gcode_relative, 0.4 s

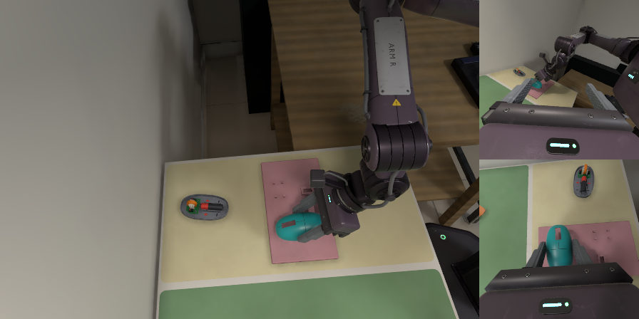R 519 -140 66, 57 -9 -82, -16 -99 0, 52. L 350 132 258, 21 -97 -7, -95 -22 20, 110. Camera 667 124 767, -7 -54 -84, -97 23 -6

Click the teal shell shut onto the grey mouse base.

T1 G91 G1 X65.9 Y-14.5 Z12.5 A-0.5 B0.2 C-3.4 S42.8
T2 G91 G1 X0.1 Y0.0 Z0.0
